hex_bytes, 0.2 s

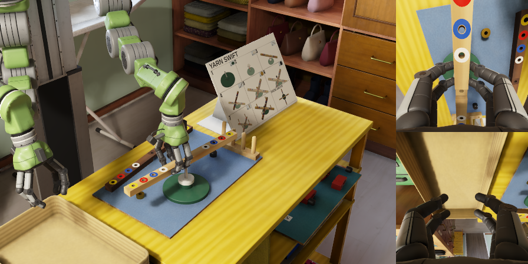R -377 819 1011, 27 94 -21, 61 0 79, 50, tips 18 -33 146, 18 33 147, -18 33 147, -18 -33 147. L -66 865 1212, 0 100 0, -69 0 72, 21, tips 19 17 146, 18 -19 146, -18 -19 146, -18 18 146. Base. Camera 987, 0 53 85, 100 -1 0

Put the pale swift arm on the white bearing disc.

8008008008008008009AC8008008008008008008008008008008008007F47F68807FE7DA800F3C800800800800800800800800800800800800800800800
